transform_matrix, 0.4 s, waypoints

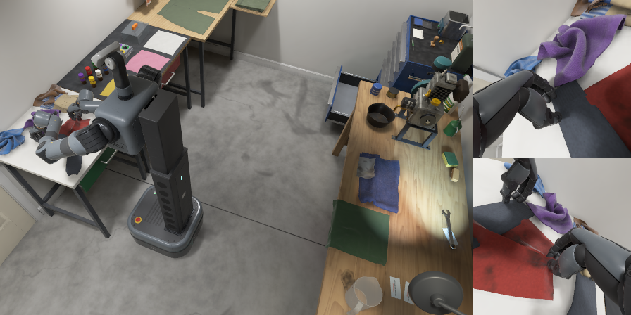R 592 -130 30, 1 1 -100, 99 16 1, 0, tips 16 46 120, 25 59 124, 6 60 124, -13 57 121. L 673 62 19, -14 4 -99, -99 -7 13, 30, tips 17 -23 123, 26 -69 124, 6 -70 125, -15 -70 121. Base. Camera -707 823 1531, 16 -57 -80, -93 -35 6
right matrix: -0.161 0.987 0.013 0.592 0.987 0.161 0.009 -0.130 0.006 0.014 -1.000 0.030; gripper: 0.000; thumb: 0.016 0.046 0.120; index: 0.025 0.059 0.124; middle: 0.006 0.060 0.124; ring: -0.013 0.057 0.121
left matrix: 0.061 -0.989 -0.137 0.673 -0.997 -0.067 0.041 0.062 -0.050 0.134 -0.990 0.019; gripper: 0.030; thumb: 0.017 -0.023 0.123; index: 0.026 -0.069 0.124; middle: 0.006 -0.070 0.125; ring: -0.015 -0.070 0.121
base: 0.000 0.000 0.000

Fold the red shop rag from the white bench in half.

right matrix: -0.161 0.987 0.007 0.587 0.987 0.161 0.015 -0.140 0.014 0.009 -1.000 0.060; thumb: 0.021 0.071 0.106; index: 0.023 0.040 0.116; middle: 0.006 0.051 0.120; ring: -0.013 0.056 0.121
left matrix: 0.060 -0.988 -0.143 0.672 -0.997 -0.067 0.043 0.063 -0.052 0.140 -0.989 0.017; index: 0.026 -0.070 0.125
